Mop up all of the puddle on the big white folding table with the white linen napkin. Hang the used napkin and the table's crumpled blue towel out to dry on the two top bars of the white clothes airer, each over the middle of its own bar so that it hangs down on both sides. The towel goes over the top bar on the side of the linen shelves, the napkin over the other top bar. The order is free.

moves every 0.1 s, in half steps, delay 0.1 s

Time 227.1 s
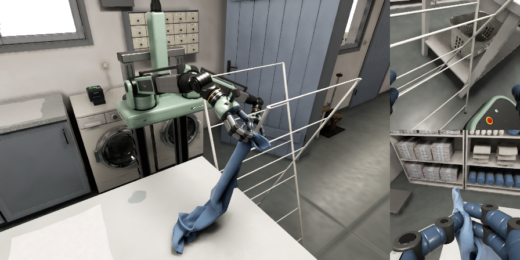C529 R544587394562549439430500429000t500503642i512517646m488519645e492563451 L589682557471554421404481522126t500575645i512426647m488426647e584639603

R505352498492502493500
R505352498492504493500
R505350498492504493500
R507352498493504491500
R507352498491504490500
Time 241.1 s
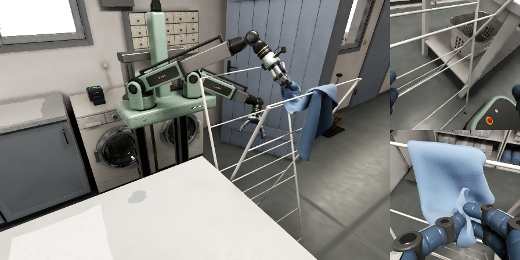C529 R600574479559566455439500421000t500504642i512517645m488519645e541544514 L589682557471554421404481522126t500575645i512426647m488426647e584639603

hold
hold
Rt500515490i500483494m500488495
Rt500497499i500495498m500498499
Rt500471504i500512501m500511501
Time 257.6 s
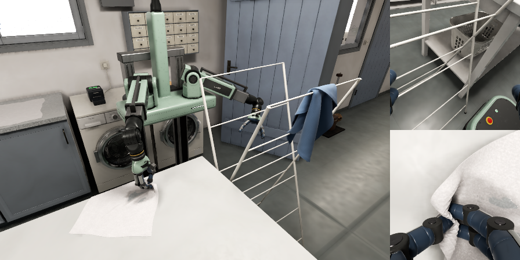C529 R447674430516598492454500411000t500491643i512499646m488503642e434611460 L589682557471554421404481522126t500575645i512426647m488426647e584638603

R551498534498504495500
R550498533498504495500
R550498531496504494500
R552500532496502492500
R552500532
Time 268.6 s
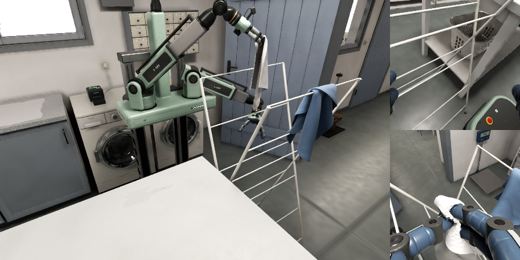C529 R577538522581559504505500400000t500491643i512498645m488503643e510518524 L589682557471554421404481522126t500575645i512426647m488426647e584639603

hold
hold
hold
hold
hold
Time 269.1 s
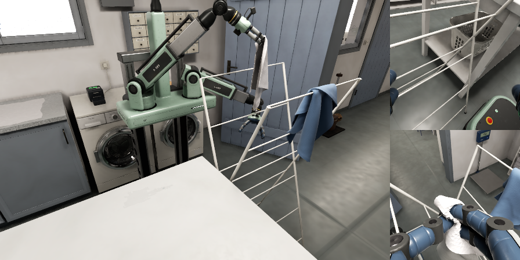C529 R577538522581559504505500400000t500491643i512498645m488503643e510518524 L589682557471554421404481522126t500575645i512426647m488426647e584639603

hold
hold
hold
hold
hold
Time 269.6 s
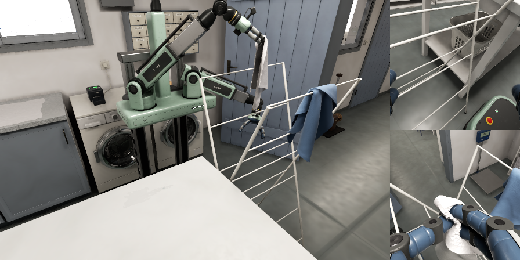C529 R577538522581559504505500400000t500491643i512498645m488503643e510518524 L589682557471554421404481522126t500575645i512426647m488426647e584639603

hold
hold
hold
hold
hold
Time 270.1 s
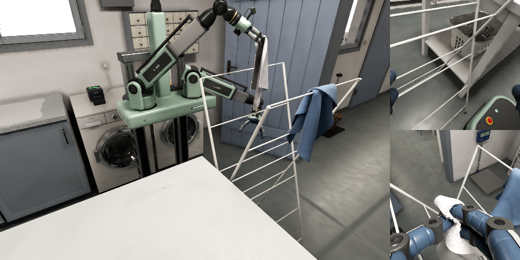C529 R577538522581559504505500400000t500491643i512498645m488503643e510518524 L589682557471554421404481522126t500575645i512426647m488426647e584639603

hold
hold
hold
hold
hold
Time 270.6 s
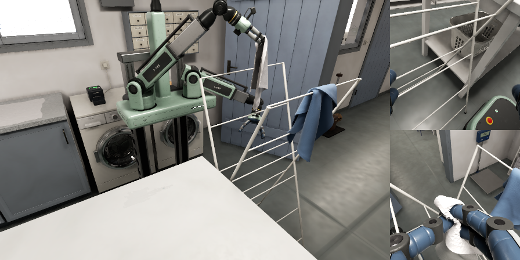C529 R577538522581559504505500400000t500491643i512498645m488503643e510518524 L589682557471554421404481522126t500575645i512426647m488426647e584639603

hold
hold
hold
hold
R484500486500504500500
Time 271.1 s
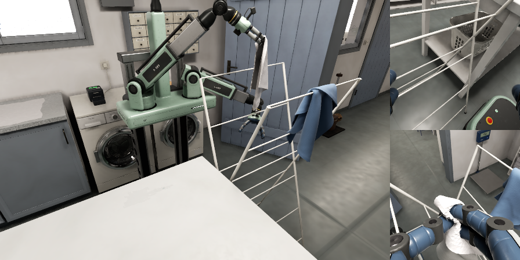C529 R577538522581559504505500400000t500491643i512498645m488503643e510518524 L589682557471554421404481522126t500575645i512426647m488426647e584639603

R468500471500510500500
R442500449500516500500
R423500431500522500500
R405502416500528500500
R396502406500530500500
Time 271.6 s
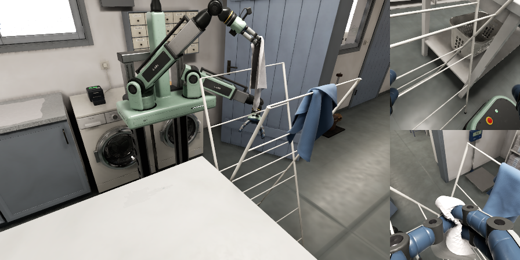C529 R570538516581559499498500400000t500491643i512498645m488503643e503519522 L589682557471554421404481522126t500575645i512426647m488426647e584639603

R393504403500532500500
R394506401500532500500
R394510399499530502500
R395512397499530502500
R396514396499530502500
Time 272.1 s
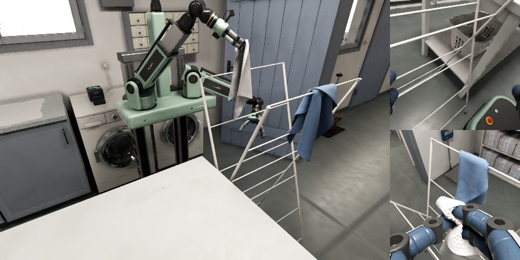C529 R549540496579559482478500403000t500491643i512498645m488503643e486522516 L589682557471554421404481522126t500575645i512426647m488426647e584639603

R398518396500530500500
R400522395500528500500
R403526394500526500500
R409532390500524500500
R417542389499522502500
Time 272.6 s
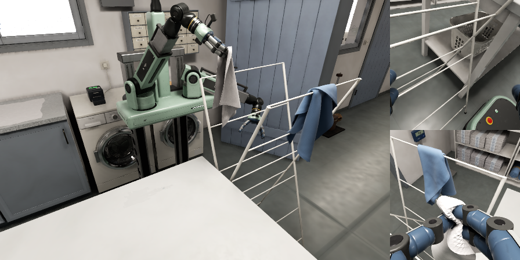C529 R529543475574559467459500409000t500491643i512498645m488503643e471526506 L589682557471554421404481522126t500575645i512426647m488426647e584639603

R434558390
R453576395
R476600408500502500500
R492618424500498500500
R502632441500494500500
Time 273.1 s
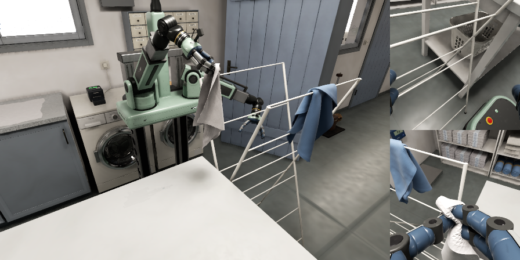C529 R517556454570559461451500413000t500491643i512498645m488503643e463536493 L589682557471554421404481522126t500575645i512426647m488426647e584639603

R505636451500492500500
R505640457500492500500
R502640460500492500500
R498642465500494500500
R491642467500494500500
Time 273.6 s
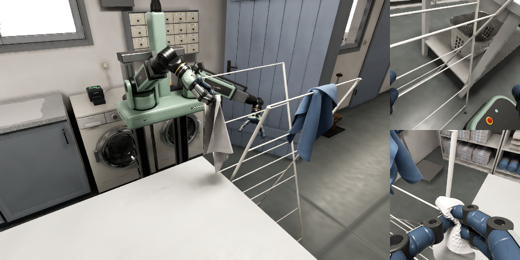C529 R518583443572559464456500410000t500491643i512498645m488503643e462558484 L589682557471554421404481522126t500575645i512426647m488426647e584638603

R477640470
R465638472
R448632472501500503500
R438628471502500505500
R426622469504500508500
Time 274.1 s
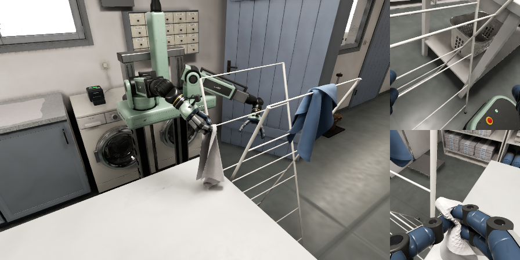C529 R514609438574559466458500409000t500491643i512498645m488503643e458581479 L589682557471554421404481522126t500575645i512426647m488426647e584638603

R418616468504500508500
R409610469504500508500
R402604470
R395598472
R392594475499502502500
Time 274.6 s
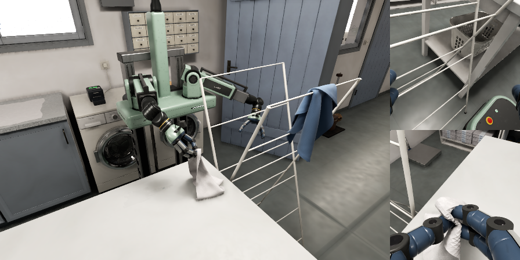C529 R497635431571563468458500409000t500491643i512498645m488503643e446597474 L589682557471554421404481522126t500575645i512426647m488426647e584639603

R393586478501502503500
R398576482
R416560486
R436542489500502504500
R462524494
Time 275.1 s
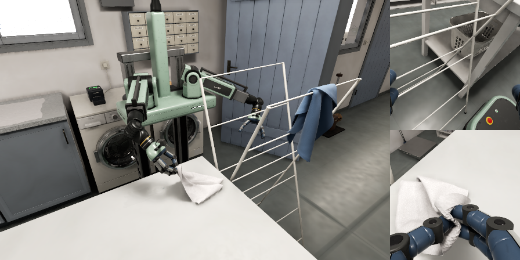C529 R476652427570563468458500409000t500491643i512498645m488503643e431610471 L589682557471554421404481522126t500575645i512426647m488426647e584639603

R482510498501500503500
hold
hold
hold
hold
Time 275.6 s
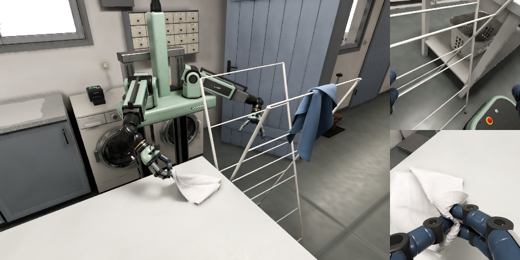C529 R472655426569564468458500409000t500491643i512498645m488503643e427612470 L589682557471554421404481522126t500575645i512426647m488426647e584639603

hold
hold
R502500501
hold
hold
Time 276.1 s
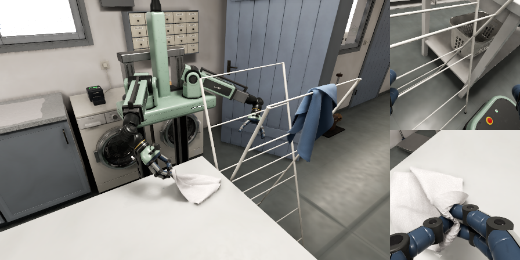C529 R472655426569564468458500409000t500491643i512498645m488503643e428612470 L589682557471554421404481522126t500575645i512426647m488426647e584639603

hold
hold
hold
R485510501499500502500
R469522503500502504500
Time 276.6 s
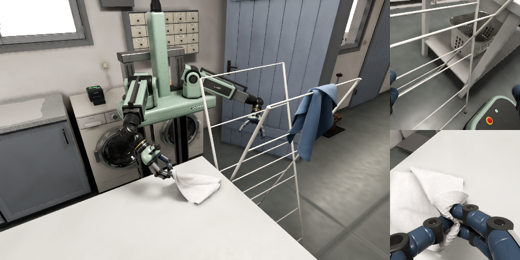C529 R472655426569564468458500409000t500491643i512498645m488503643e428612470 L589682557471554421404481522126t500575645i512426647m488426647e584639603

R450538507502502505500
R438546507504504506500
R431548507504504508500
R427546503504506508500
R423542501504508508500
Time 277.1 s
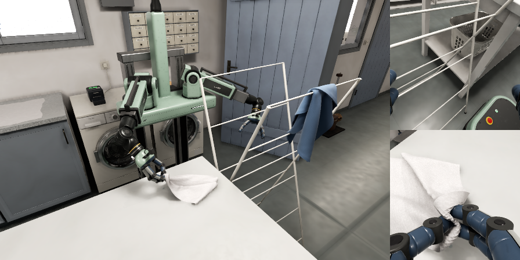C529 R463662427567567467456500410000t500491643i512498645m488503643e422616471 L589682557471554421404481522126t500575645i512426647m488426647e584639603

R421536501505510508500
R420528498505512508500
R420520496505512508500
R424512493504516508500
R426508492504518508500
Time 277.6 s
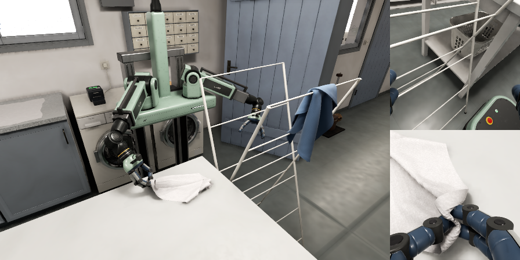C529 R447670427561571465450500413000t500491643i512499646m488503643e412619472 L589682557471554421404481522126t500575645i512426647m488426647e584639603

R429506491504522508500
R431504492505524508500
R431502490506528507500
R433500486504530506500
R437500475501532503500
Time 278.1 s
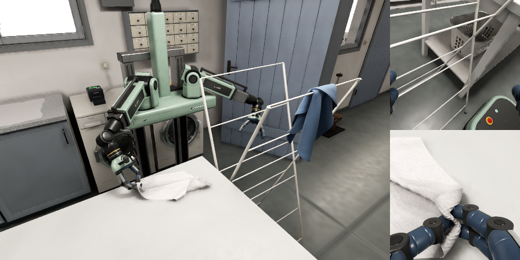C529 R432671425552575459438500421000t500491643i512499646m488503642e406619474 L589682557471554421404481522126t500575645i512426647m488426647e584639603

R444500467498534499500
R455500454493536495500
R467502445488534491500
R479500437484532490500
R489500432483530489500
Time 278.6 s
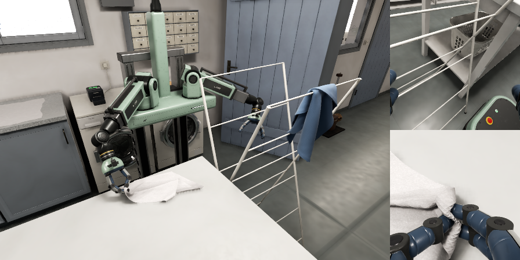C529 R421671418542574447422500438000t500491643i512499646m488503642e402620474 L589682557471554421404481522126t500575645i512426647m488426647e584639603

R498500431481526489500
R504502431481524489500
R512502432483518489500
R519500432486516493500
R526500435489510494500
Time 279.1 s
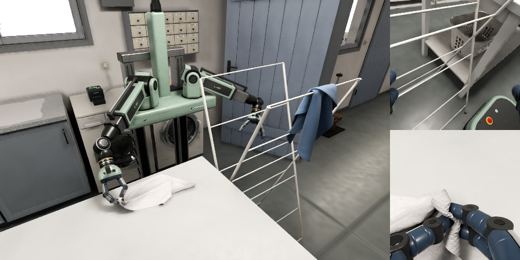C529 R421672404536563432412500453000t500491643i512498645m488502642e403625469 L589682557471554421404481522126t500575645i512426647m488426647e584639603

R534498438
R540498442496500499500
R547496447
R553496454500494500500
R558494458500492500500
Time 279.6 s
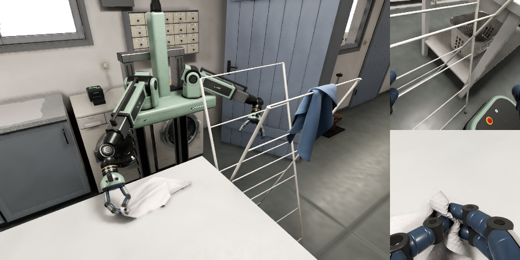C529 R427671392535559427410500456000t500491643i512498645m488502642e409627460 L589682557471554421404481522126t500575645i512426647m488426647e584639603

R559494462500490500500
R562494465498488499500
R558494470498488499500
R552496474498488499500
R534496483500490500500
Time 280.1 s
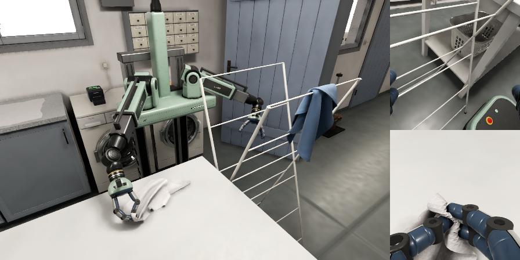C529 R439671384540559430413500450000t500491643i512498645m488502642e416627451 L589682557471554421404481522126t500575645i512426647m488426647e584639603

hold
hold
hold
R500500500
hold
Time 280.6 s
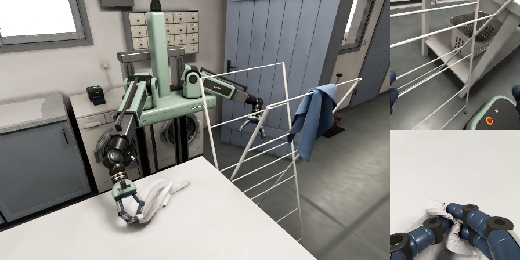C529 R444670382543559432416500446000t500491643i512498645m488502642e418627448 L589682557471554421404481522126t500575645i512426647m488426647e584639603

hold
R511484506500498500500
R523466513500496500500
R540440523500492500500
R553420535501490498500
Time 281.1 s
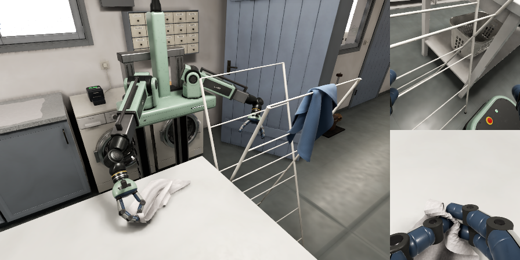C529 R444669383543559432416500446000t500491643i512498645m488502642e419626448 L589682557471554421404481522126t500575645i512426647m488426647e584639603

R565402543501488498500
R570392547501486498500
R574386548500484500500
R575386551500484500500
R575386551500484500500
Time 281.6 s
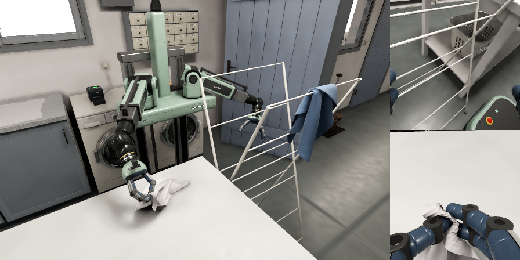C529 R457650391549559436421500439000t500491643i512498645m488503642e426611455 L589682557471554421404481522126t500575645i512426647m488426647e584639603

R574386553500484500500
R574384553501484498500
R574384555501484498500
R574384555501484498500
R571384556500484500500
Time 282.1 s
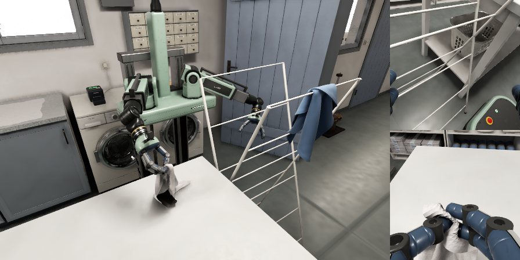C529 R472627402556559442428500431000t500491643i512498645m488503642e435592462 L589682557471554421404481522126t500575645i512426647m488426647e584639603

R567382556498486499500
R560382558498486499500
R555378559500488500500
R550378561500488500500
R549378563501488498500
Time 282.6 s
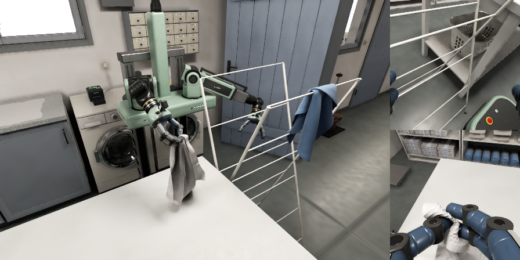C529 R485604414561559447435500424000t500491643i512498645m488503643e442574469 L589682557471554421404481522126t500575645i512426647m488426647e584639603

R546378566501488498500
R545378568501488498500
R546380572500488500500
R545382574500486500500
R548386577500486500500
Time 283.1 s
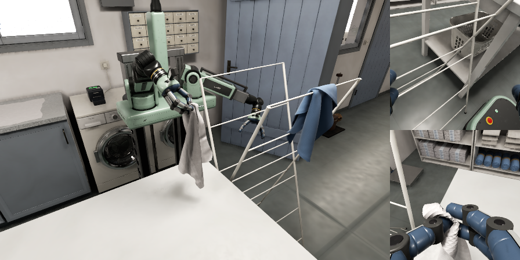C529 R495579427565559452441500419000t500491643i512498646m488503643e448555477 L589682557471554421404481522126t500575645i512426647m488426647e584639603

R551392583500486500500
R556398587501486498500
R564410594501484498500
R571420596501482498500
R578436601500480500500
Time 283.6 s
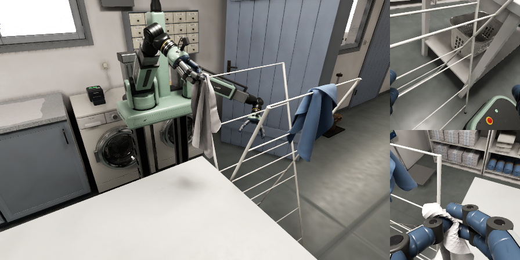C529 R506558444569559459449500414000t500491643i512498646m488503643e455538487 L589682557471554421404481522126t500575645i512426647m488426647e584639603

R583448603500478500500
R590458603500478500500
R592464604501478498500
R594466603501478498500
R594468603501478498500
